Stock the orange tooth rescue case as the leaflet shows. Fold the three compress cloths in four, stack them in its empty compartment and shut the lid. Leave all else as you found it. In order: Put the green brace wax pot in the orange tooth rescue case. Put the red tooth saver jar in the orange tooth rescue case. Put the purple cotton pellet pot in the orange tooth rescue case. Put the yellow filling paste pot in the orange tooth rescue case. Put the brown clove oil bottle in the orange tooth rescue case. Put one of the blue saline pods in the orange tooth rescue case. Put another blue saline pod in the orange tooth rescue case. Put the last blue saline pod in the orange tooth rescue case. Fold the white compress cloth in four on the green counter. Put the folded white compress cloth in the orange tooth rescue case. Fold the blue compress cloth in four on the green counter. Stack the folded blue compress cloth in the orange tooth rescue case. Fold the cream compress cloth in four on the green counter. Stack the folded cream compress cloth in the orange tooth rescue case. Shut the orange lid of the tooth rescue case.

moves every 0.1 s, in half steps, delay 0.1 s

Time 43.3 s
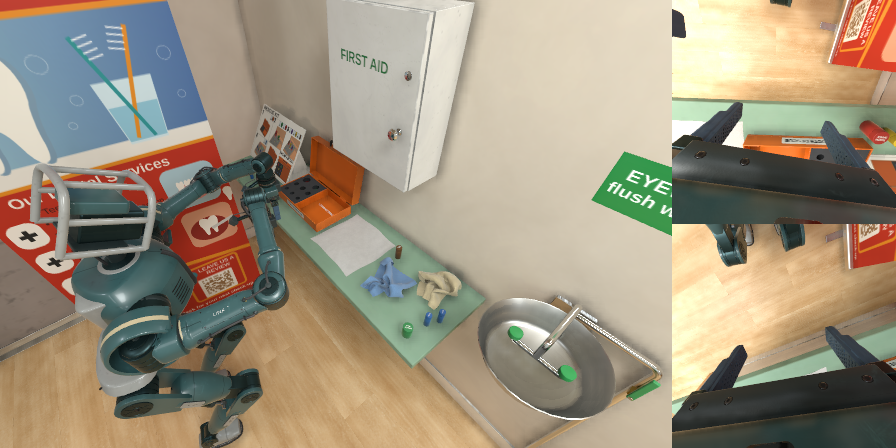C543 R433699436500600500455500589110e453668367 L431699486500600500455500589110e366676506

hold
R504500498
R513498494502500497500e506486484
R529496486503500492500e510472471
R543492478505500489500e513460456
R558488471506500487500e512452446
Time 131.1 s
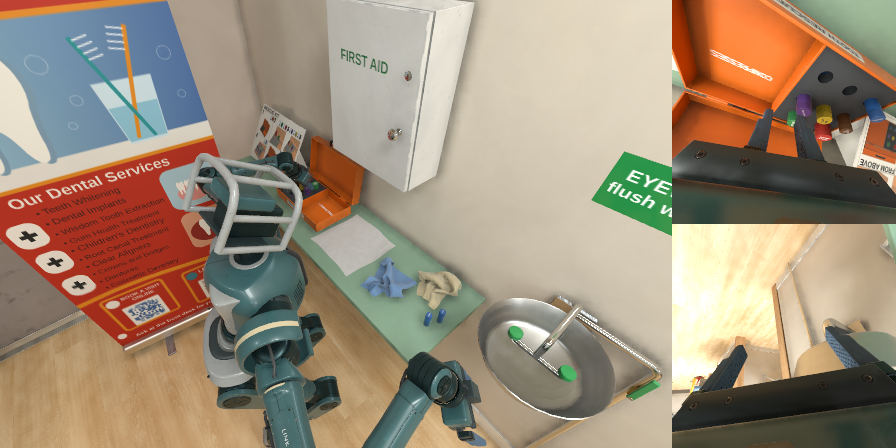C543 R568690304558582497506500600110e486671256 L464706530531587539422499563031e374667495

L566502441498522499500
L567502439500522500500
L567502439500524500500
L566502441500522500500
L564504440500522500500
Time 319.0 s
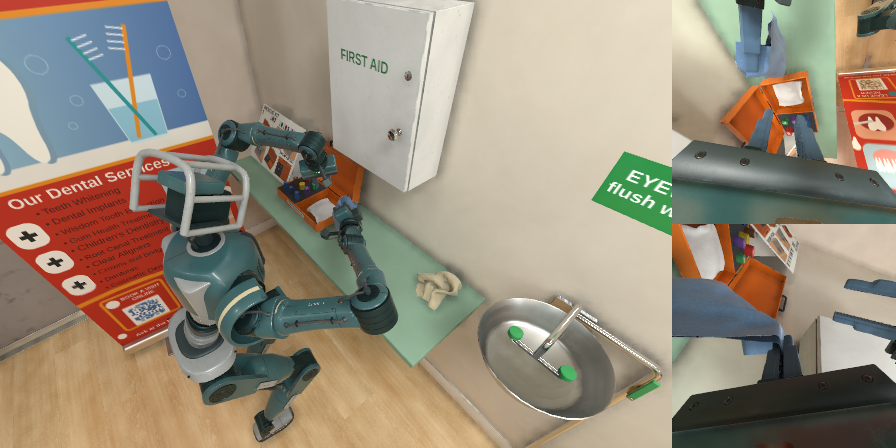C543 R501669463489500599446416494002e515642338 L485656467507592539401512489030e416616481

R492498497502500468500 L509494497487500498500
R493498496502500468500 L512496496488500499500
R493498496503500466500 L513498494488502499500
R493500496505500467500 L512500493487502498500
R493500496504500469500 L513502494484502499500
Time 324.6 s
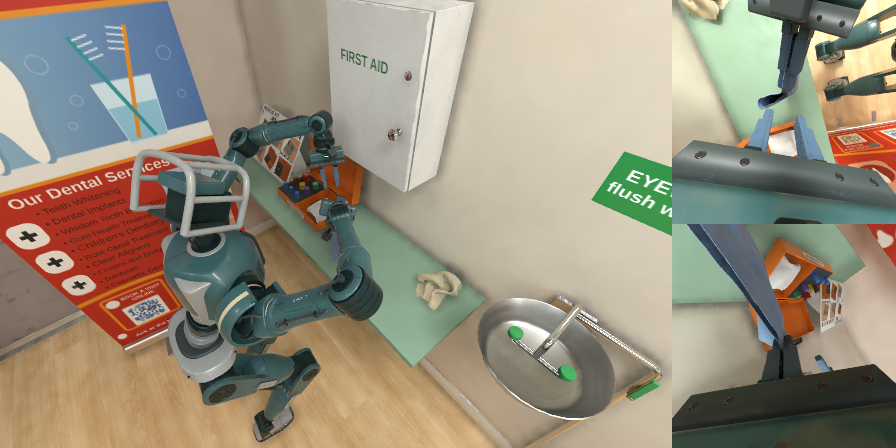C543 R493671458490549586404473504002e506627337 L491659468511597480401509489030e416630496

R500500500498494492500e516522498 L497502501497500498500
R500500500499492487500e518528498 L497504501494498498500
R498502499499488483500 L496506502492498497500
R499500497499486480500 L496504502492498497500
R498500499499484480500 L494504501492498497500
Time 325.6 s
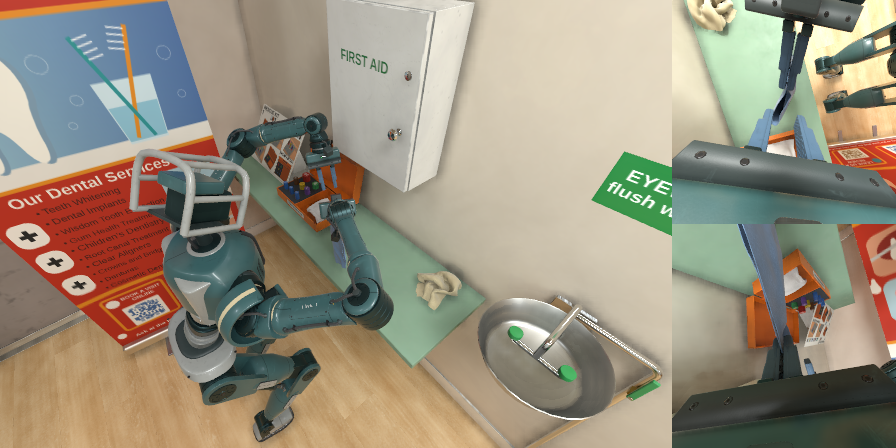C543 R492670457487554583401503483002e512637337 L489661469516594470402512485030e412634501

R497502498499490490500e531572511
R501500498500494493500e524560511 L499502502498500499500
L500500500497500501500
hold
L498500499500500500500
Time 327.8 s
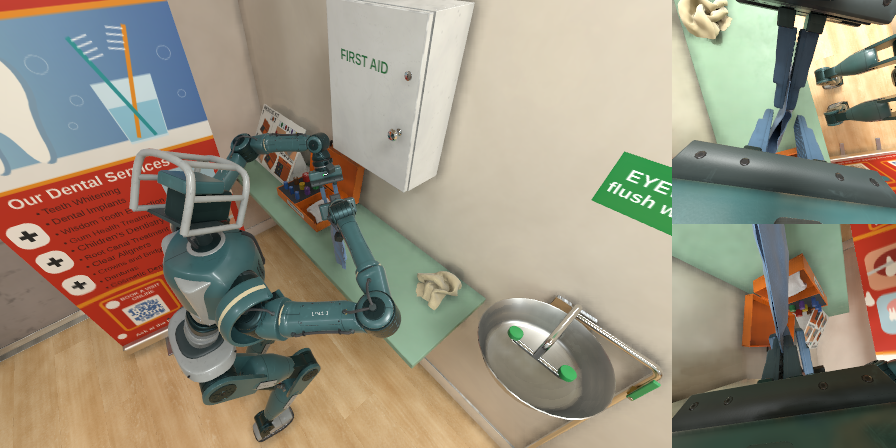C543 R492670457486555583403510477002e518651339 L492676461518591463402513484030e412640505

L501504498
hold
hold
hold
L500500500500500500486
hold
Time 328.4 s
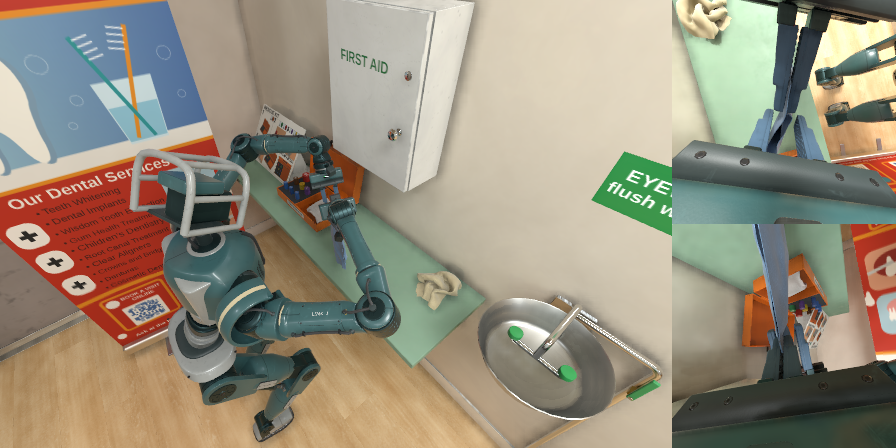C543 R492670456486555583403510477002e518651339 L492677461518591463402513484030e413640505

hold
hold
L500500500500500500484
hold
hold
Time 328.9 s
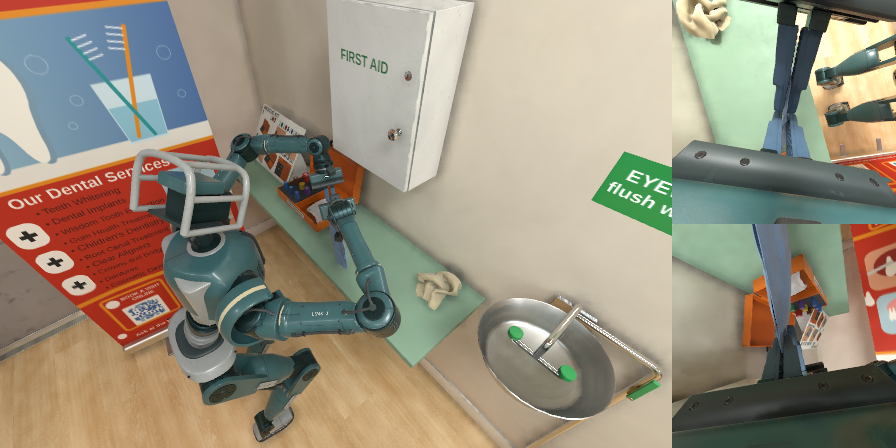C543 R492670456486555583403510477002e518651339 L492677461518591463402513484002e413640505

hold
hold
hold
hold
hold
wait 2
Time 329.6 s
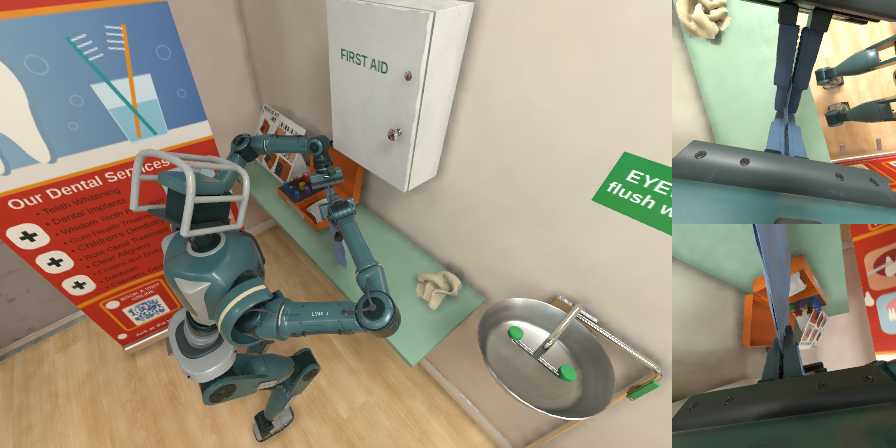C543 R492670456486555583403510477002e518651339 L492677461518591463402513484002e413640505

hold
R502500501500502500522
hold
hold
hold
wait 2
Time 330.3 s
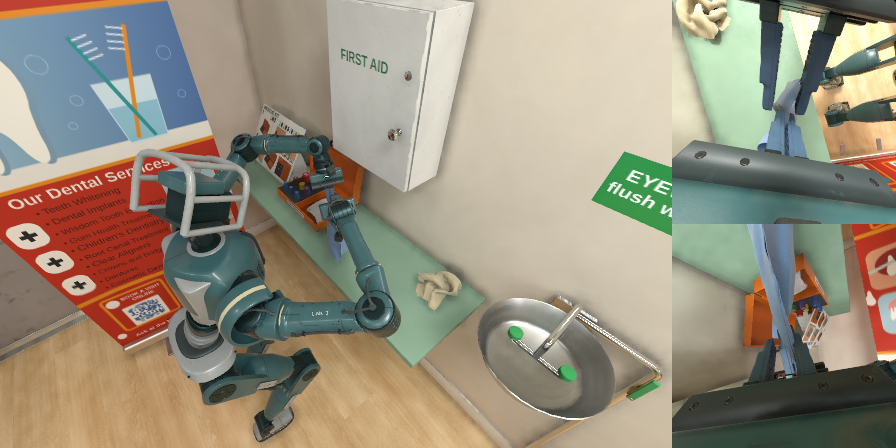C543 R492670457487555583403510478024e518651339 L492677461518591463402513484002e413640505

hold
hold
hold
hold
hold
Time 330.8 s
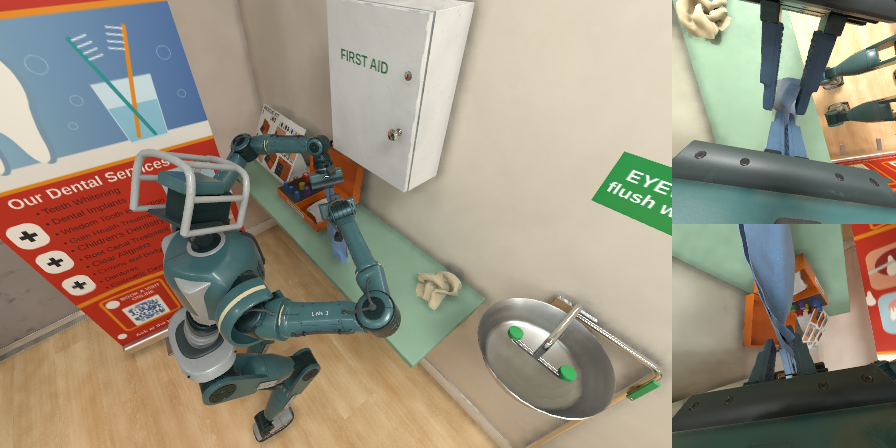C543 R492670457487555583403510478024e518651339 L492677461518591463402513484002e413640505

hold
hold
R500496493e506520499
R498488484500498500500e509538497 L500500500502500501500
R500478471e514564497 L499498502506500502500
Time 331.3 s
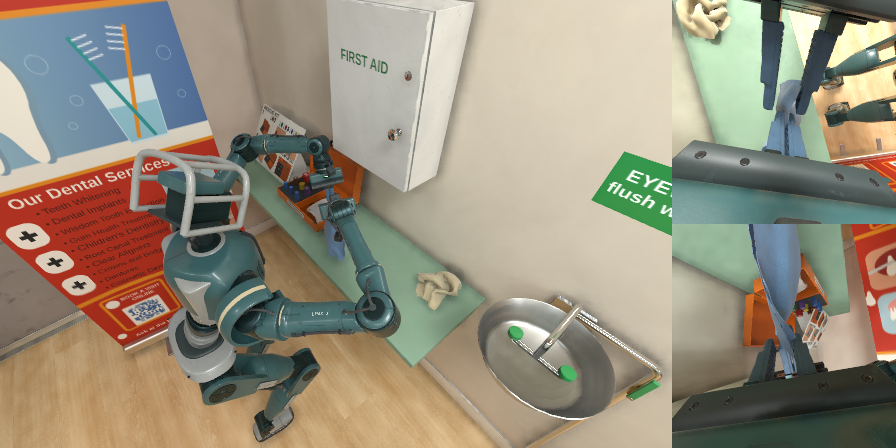C543 R492670456487555583403510478024e519652339 L492677461518591463402513484002e413640505

R501470462500500500503e514582507 L499494502509500501500
R506474458e513598516 L499494502509500501500
R504482465497500501500e510610543 L498494503509500501500e503496495
R513490466495504504500e503602550 L497492505512502501500e501488491
R524498468491512511500e498558521 L497490505514510500500e502482487
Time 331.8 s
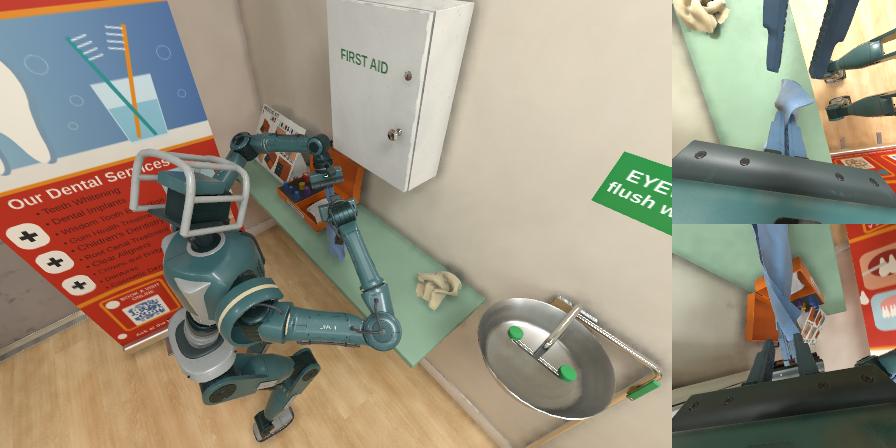C543 R493664447487555582403510478027e522674342 L492675461517594469402513485002e413638504

R529506467486518517500 L494488506516516498500
R528512468485520519500 L493486507517518499500
R526516472485520519500 L491484511517518499500
R528518473485520519500 L491482511517518499500
R529520474485520519503 L489482512517518499500
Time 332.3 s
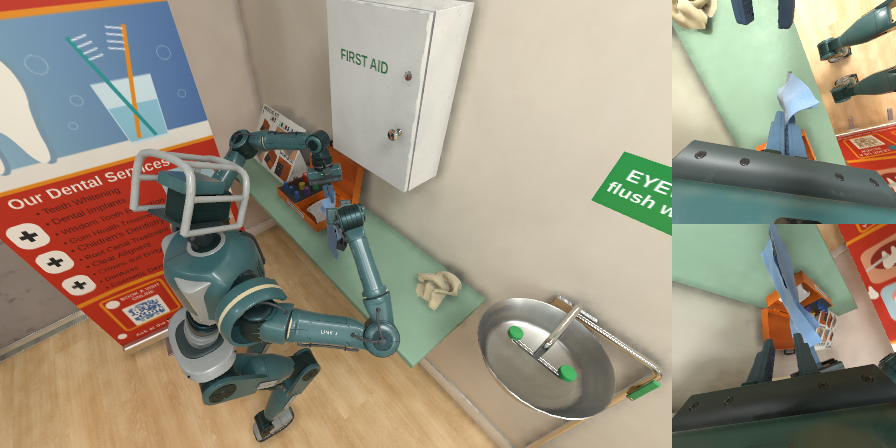C543 R500665438491562578400495492027e522681341 L490672463514597481401515500002e414634501

R529522474484520521500 L491484513517518499500
R527522477484520521500 L490484515516518498500
R527522477485520519500 L490486515516518498500
R526520479484522516500 L490488515516518498500
R526520479486522514500 L490490515514522500500
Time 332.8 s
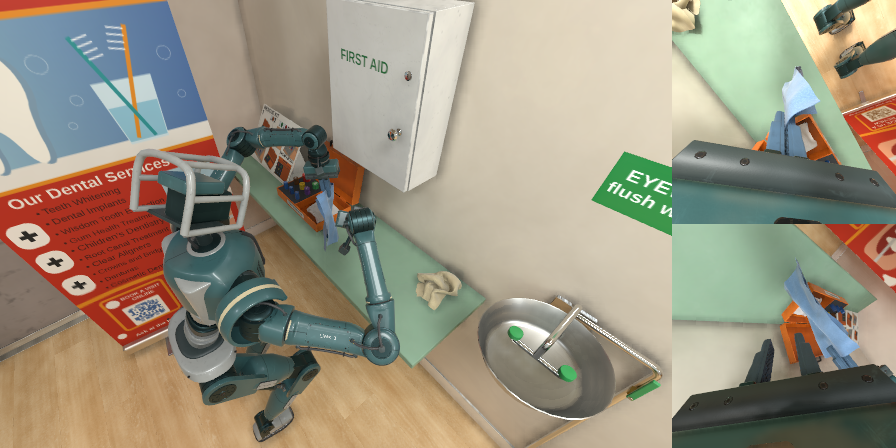C543 R508671431492572569404476515030e521680336 L487668467513599495403514520002e413631499

R527518482487520513500 L490490515514524500500
R527516482489520512500 L490492515513528499500
R527514482491522511500 L490494515510530499500
R526516483490522508500 L489494517509530501500e488496504
R526516483490522508503 L489494517511530502500
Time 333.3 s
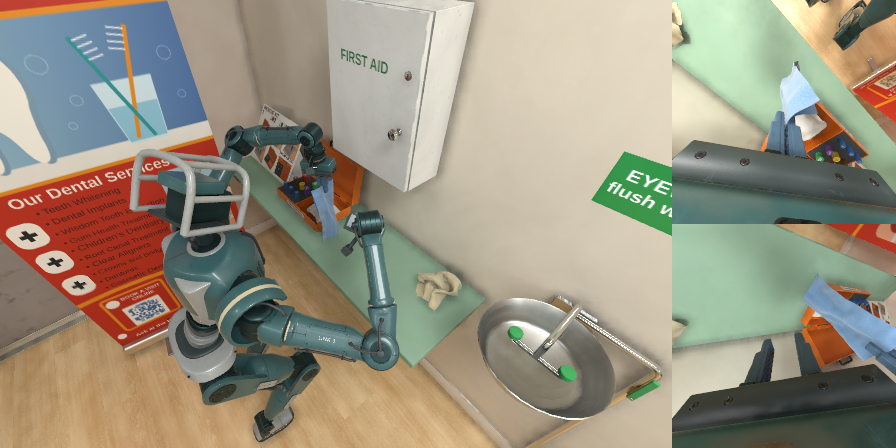C543 R515676426497578562412468536030e520680333 L484665471514599503411511544002e411630500

R526516483490522508500 L489492517512530501500
R526516483490522508500 L489494517510530499500
R524514485489520509500 L488494518510530499500
R524514485489520509500 L487494520510528499500
R525516488490522508500 L488496518510528499500
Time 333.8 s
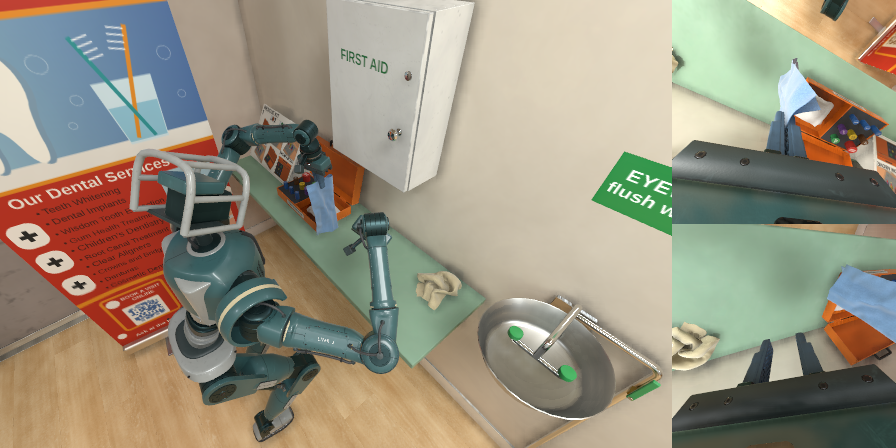C543 R521680422502583555423466553033e520679332 L481664475515599508425506566002e408630501

R525518488490522508500 L489496519510530499500
R525516488490522508500 L488496521510530499500
R525516488489522509500 L487496520512530501500
R523516487489520509500 L488496518511530502500
R523516487490520508503 L488496518509530501500e480500508
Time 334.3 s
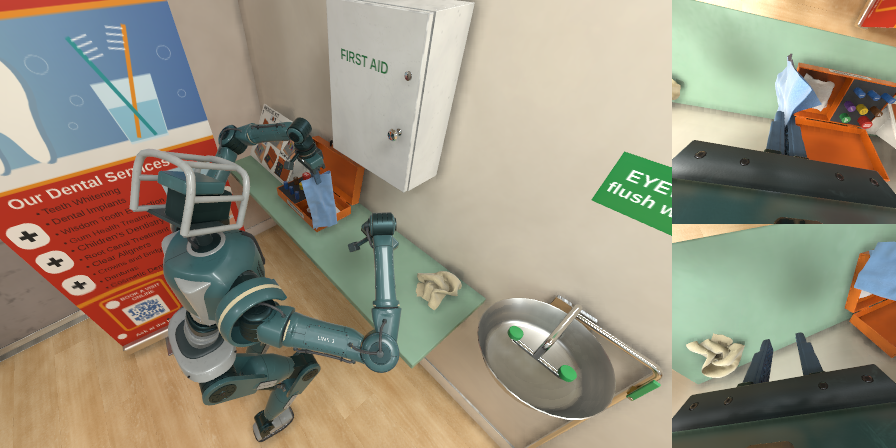C543 R528684419505589546440466572033e520678332 L478663481518597513448498585002e403632505

R525518488490522508500 L487496520510530499500
R524518489490522508500 L487496520510530499500
R524518489489522509500 L489498519510530499500
R525518488490520508500 L491500518512530501500
R525520488490520508500 L489500517511530502500
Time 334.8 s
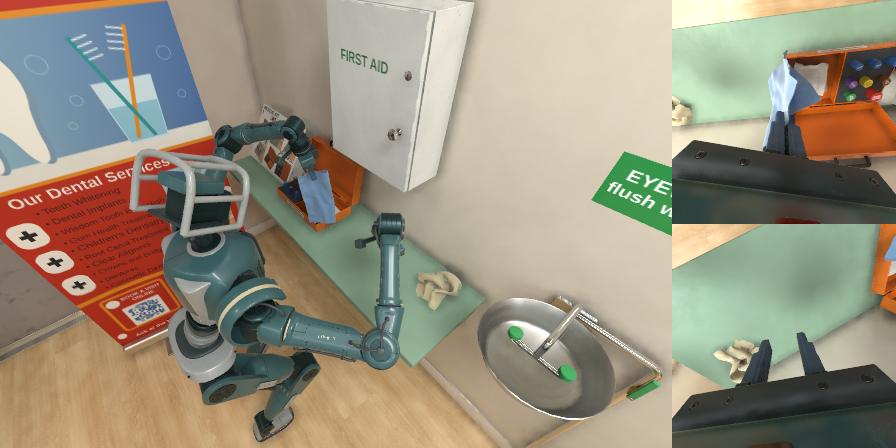C543 R535689416505593536458470585036e520678334 L475662486523596516473490596002e398633508

R524520489491520506500 L488500518509528504500
R526522491492520504500 L489500519508528506500
R526522491491520503500 L488500518508530506500
R527522489491520503500 L489500517509530504500
R527522492492520504500 L489500519509530504500
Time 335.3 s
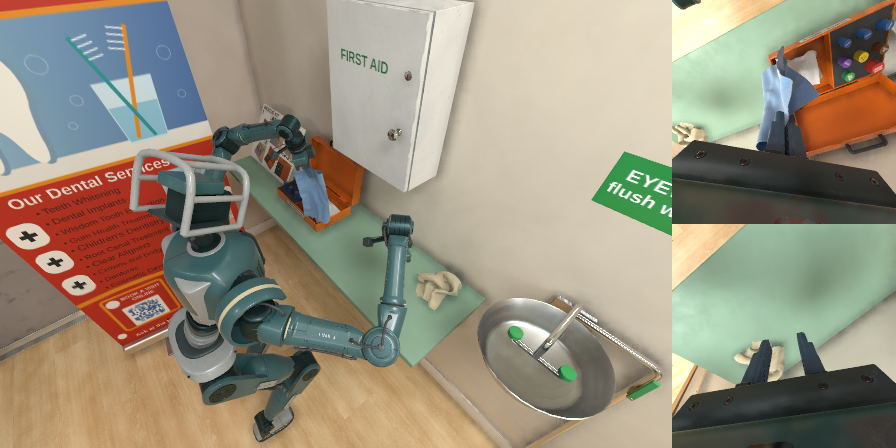C543 R541694413506596528474475593036e521678335 L472662490523596518497482598002e395635510

R527524492492520504500 L491502521508530506500
R527524492491522506500 L491502521508530506500e484504506
R524524492491520506500 L491502521508530506500
R524524492491520503503 L491500521509530504500
R527526492491520503500 L491502521509530504500
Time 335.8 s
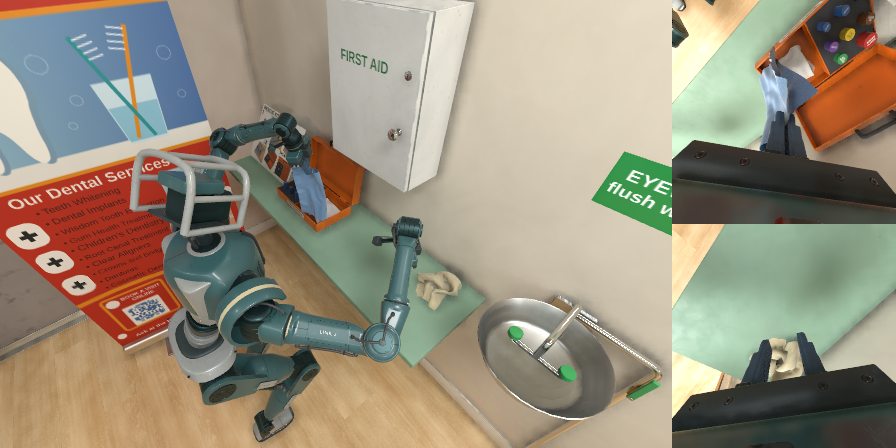C543 R548700411506598519493481598036e521679337 L469662496524595519525475593002e391637512

R529526493492520504500 L491502521509530504500
R528526494492520504500 L493502522508528506500
R526526493491520503500 L493504522508528506500
R526526493491520503500 L493504522508530506500
R527528496492520504500 L493504522509530504500
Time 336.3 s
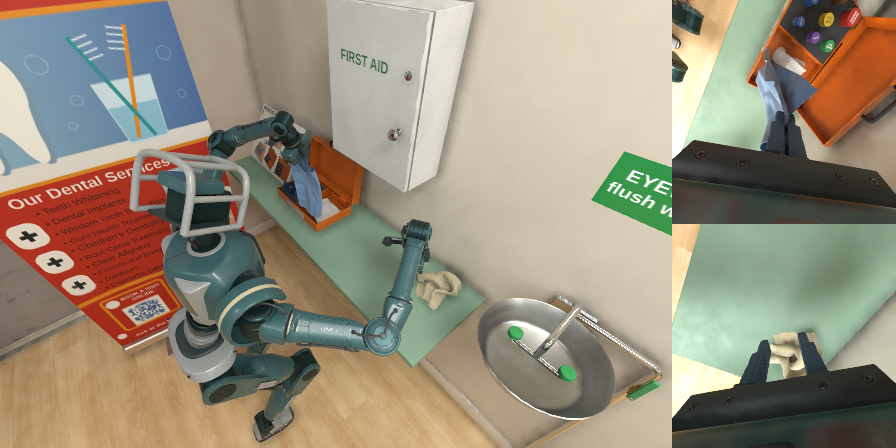C543 R555707409505599510512489599039e522680341 L467663501526595520550470581002e388640514

R528528494492520504500 L493504522509530504500
R527528496491520503500 L494504520508528506500
R524524497493518503500 L493504517507526504500
R519520496493514503500 L494504516507522504500e486502503
R512514496496510502500 L495502511506514502500
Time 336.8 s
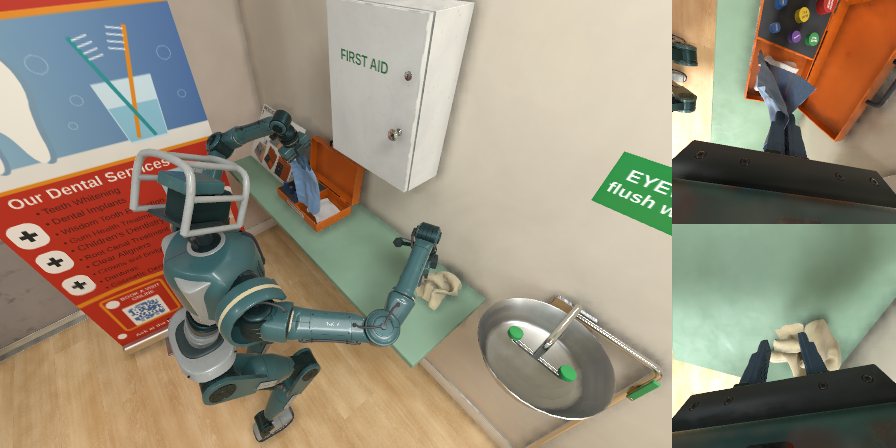C543 R562714409501600502530498595039e522681347 L465664507527594520571467562002e385643515

R507508500 L498500506503508499500
R503502499500502500500 L499500502500504500500
R500500500
hold
hold
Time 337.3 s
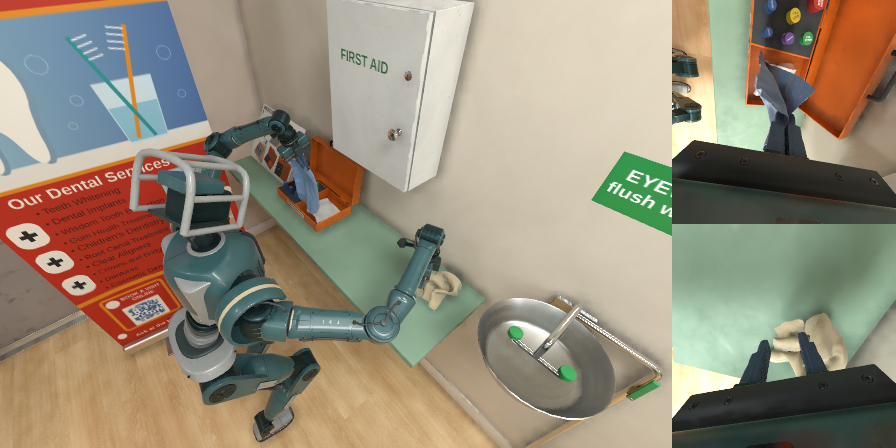C543 R564716408500600500535500594039e522681348 L464664508527594520576466556002e384643516

hold
hold
hold
hold
hold
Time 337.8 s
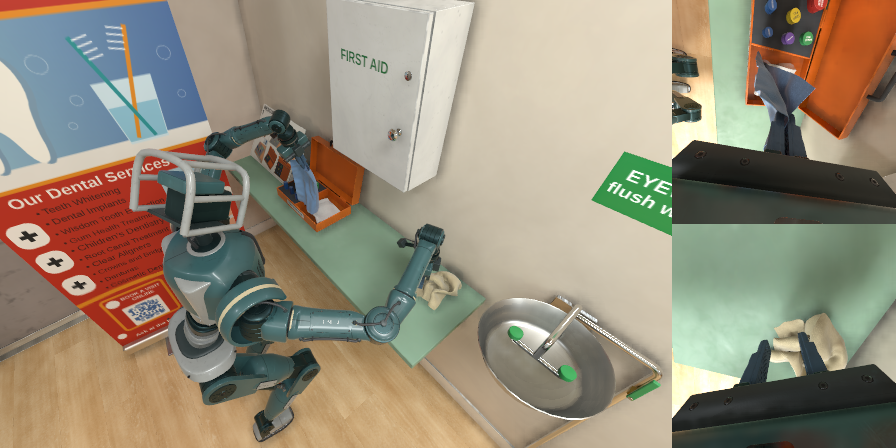C543 R564716408500600500535500594039e522681348 L465664508527594520576466556002e384643516

hold
hold
L504502498
L507504493
L511506488
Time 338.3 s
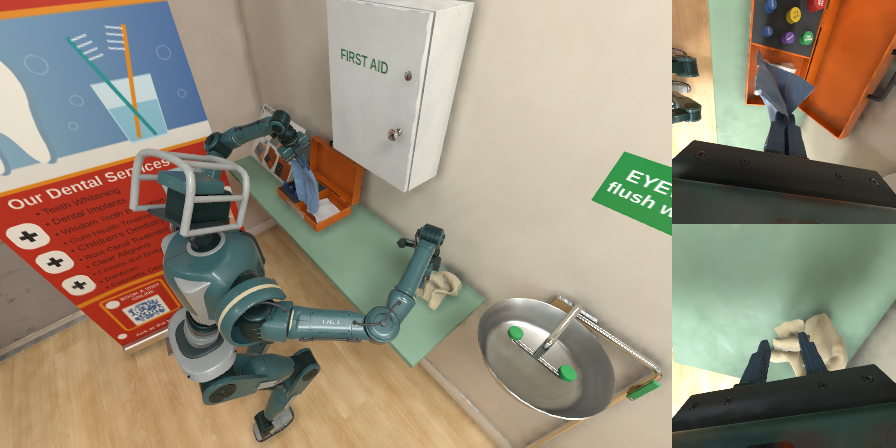C543 R564716408500600500535500594039e522681348 L465665508527594520576466556002e384643516

L513510484
L514516490502500497500
L514520497503500495500
L516522506504500493500
L519524511504500493500
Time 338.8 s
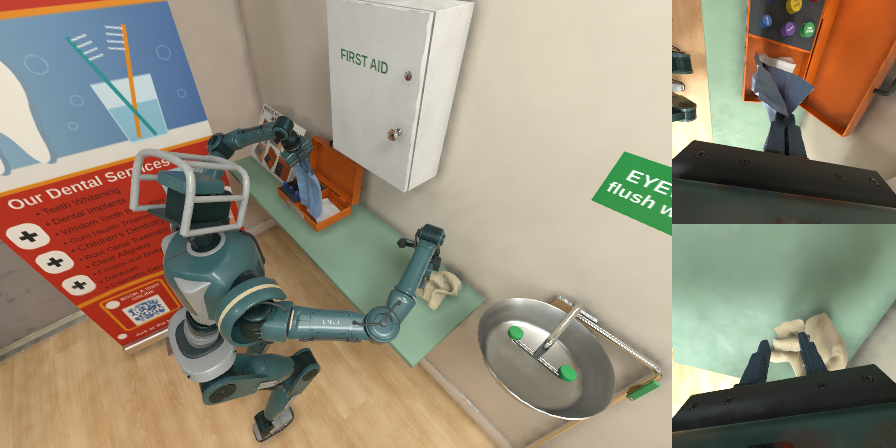C543 R564716408500600500535500594039e522681348 L468668506530593522575463555002e386644516

L522526514504500493500
L523528516504500493500
L522528517507500493500
L521526516507500493500
L521524516504500493500
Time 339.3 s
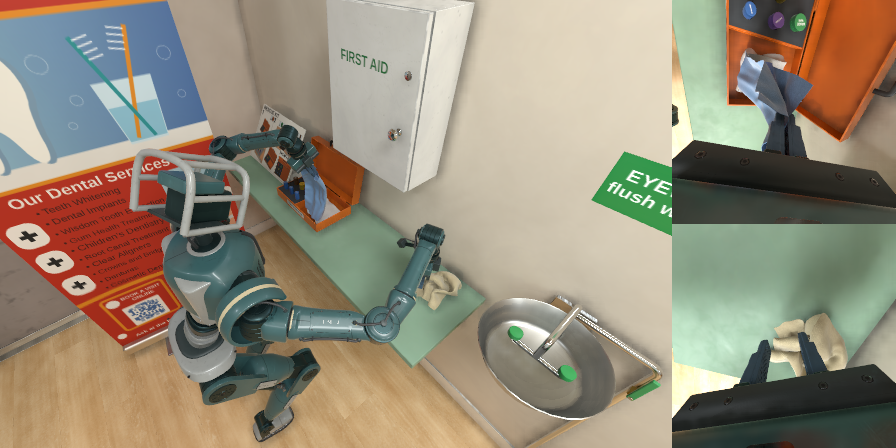C543 R564716408500600500535500594039e522681348 L475676510536590527572455553002e387648517

L519524515504500493500
L519524515504500493500
L521524516504500493500
L519524518504500493500e502506501
L521522516504500493500
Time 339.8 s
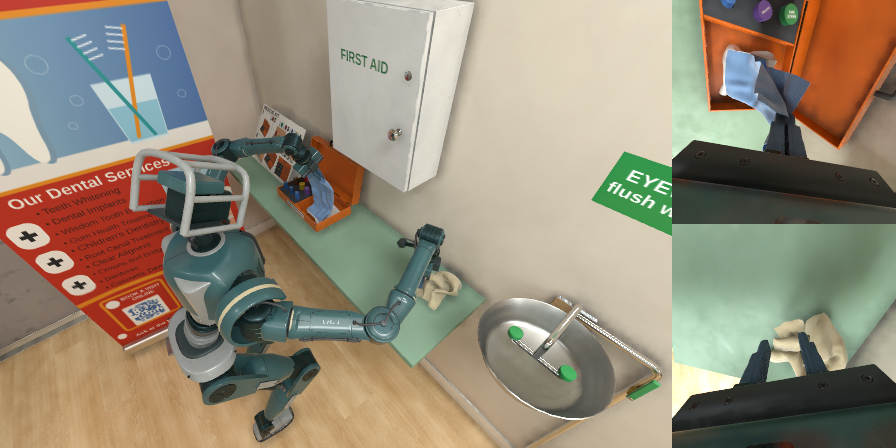C543 R564716408500600500535500594039e522681348 L480682514540587530570450552002e388651518

L521520516504500493500
L521522516504500493500
L519522518504500493500
L519520518504500493500
L521522516504500493500
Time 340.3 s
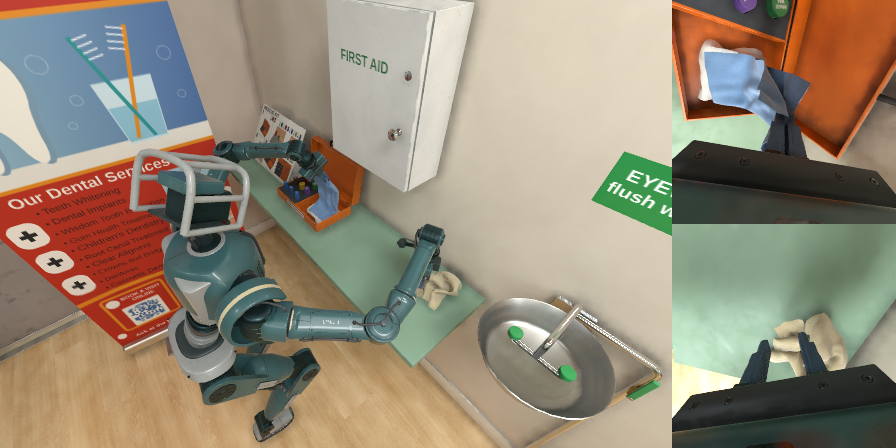C543 R564716408500600500535500594039e522681348 L485688519545583533567444550002e389654519

L521522516503500495500
L522520517503502495500
L521520519503502495500
L521520519503500495500
L522520517504500493500
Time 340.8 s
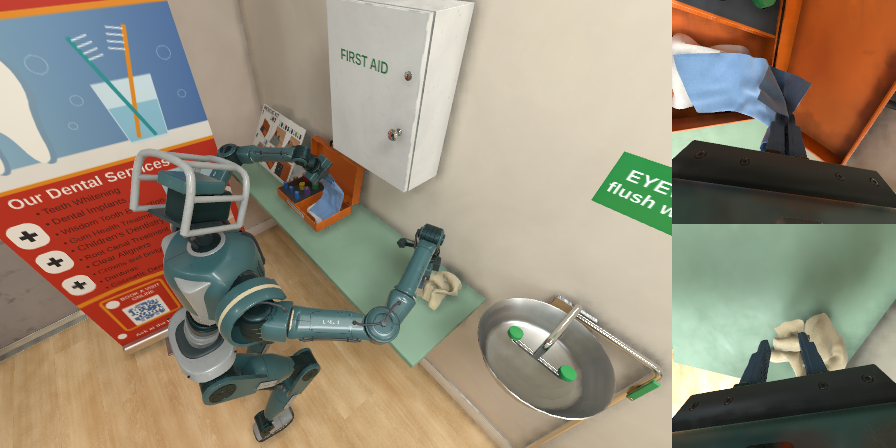C543 R564716408500600500535500594039e522681348 L491694524549580536564439547002e391658519

L522518517504500493500
L521518519505500496500
L519516518505500496500
L517514514503500495500
L512510511
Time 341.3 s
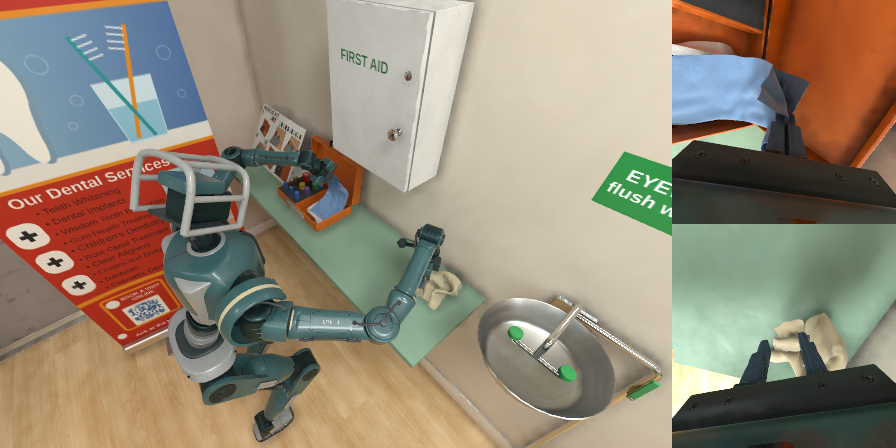C543 R564716408500600500535500594039e522681348 L496698528552576538562435545002e393660519

L507506507
L505502503501500498500
L502500501
hold
hold
L496498499
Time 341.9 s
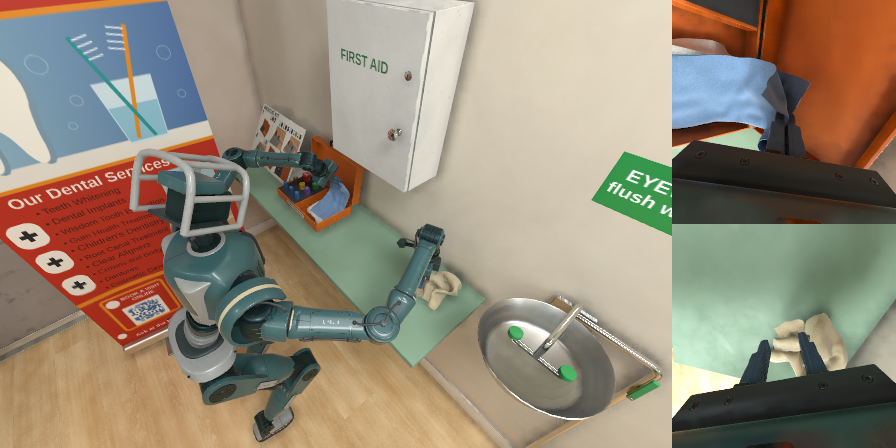C543 R564716408500600500535500594039e522681348 L497699529553575539561434545002e394661519

L492498497
L488496492e490490501
L483494489
L478494486
L474498485
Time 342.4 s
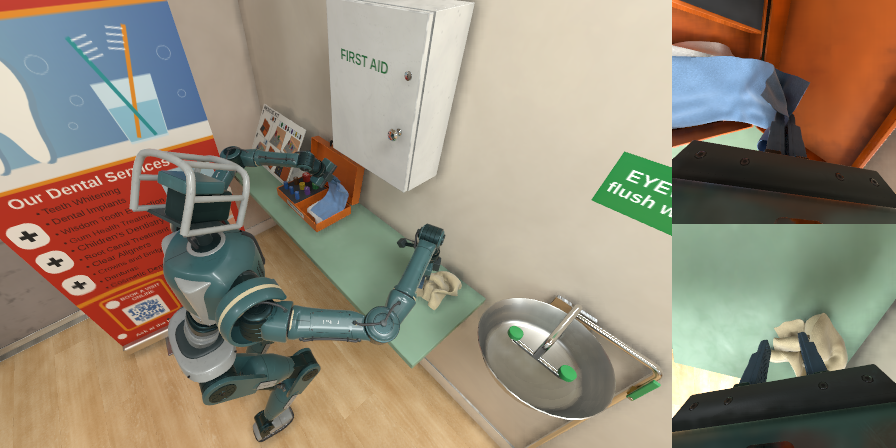C543 R564716408500600500535500594039e522681348 L494698527553575539561434545002e391660519

L475498483501500498500
L475498483
L477498484
L478500483501500498500
L478504483
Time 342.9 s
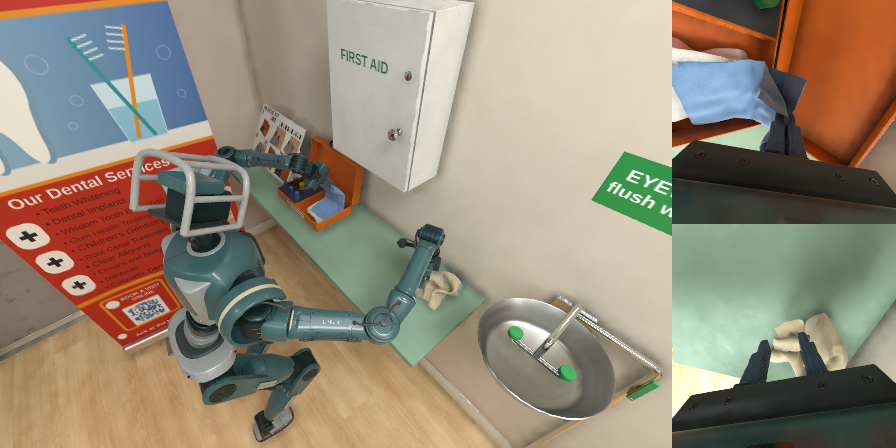C543 R564716408500600500535500594039e522681348 L488698523554574540560433544002e385660520

L478510483
L479514484501500498500
L479516484
L479518484501500498500
L481520485501500498500
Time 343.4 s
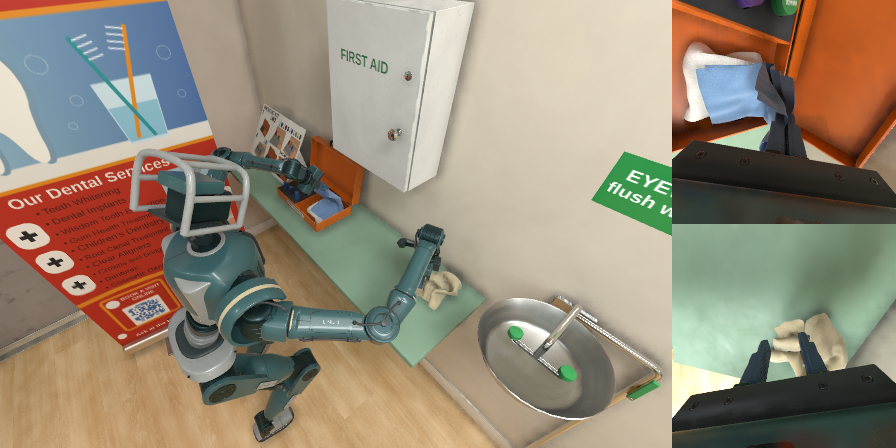C543 R564716408500600500535500594039e522681348 L483700519555573540559432543002e382662521

L481520485501500498500
L481518485501500498500
L482518483501500498500
L483520486502500497500
L484522487
